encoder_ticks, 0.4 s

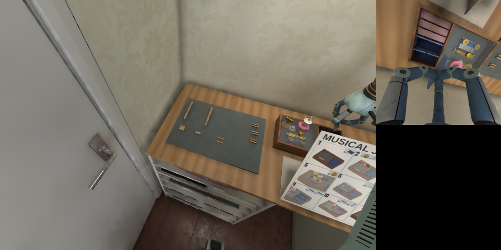R joints 16 50 50 6 73 -98, 626 -171 151, 0 6 -100, 17 98 6, 2, tips 0 -11 132, 6 5 132, -6 5 132. Torso joints 279. Base. Camera 40 235 699, 54 21 -82, 36 -93 0
2235,2622,2616,2113,2883,930,2,0,-11,132,6,5,132,-6,5,132,279,0,0,2048

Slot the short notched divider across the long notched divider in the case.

2259,2692,2584,2116,2848,796,0,0,-6,129,1,0,127,-1,0,127,279,0,0,2048
